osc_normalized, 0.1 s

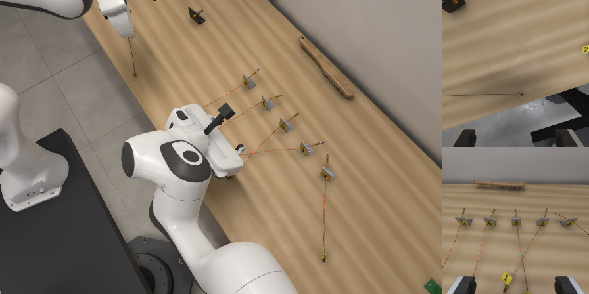R 569 10 187, 80 1 -60, 1 -100 0, 80. L 533 468 211, 6 -6 -100, -33 -94 3, 80. Camera 402 -320 954, 16 37 -91, 83 -55 -8

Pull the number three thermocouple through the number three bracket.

[-0.033, 0.000, 0.022, 0.003, -0.027, 0.001, -1.00, 0.000, 0.000, 0.000, 0.000, 0.000, 0.000, -1.00]
